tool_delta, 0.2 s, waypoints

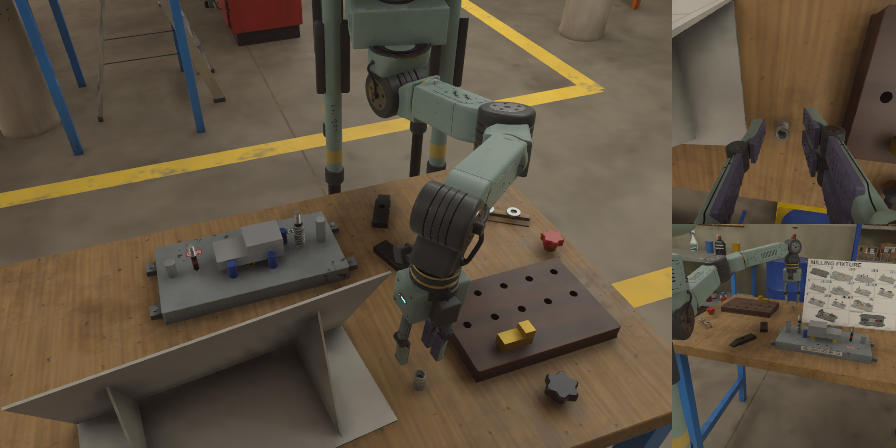R 104 663 502, -7 100 -1, 91 7 41, 40. Base. Camera 731, -2 65 76, 100 2 0

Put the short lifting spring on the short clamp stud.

R480497505500498500500 B500500500
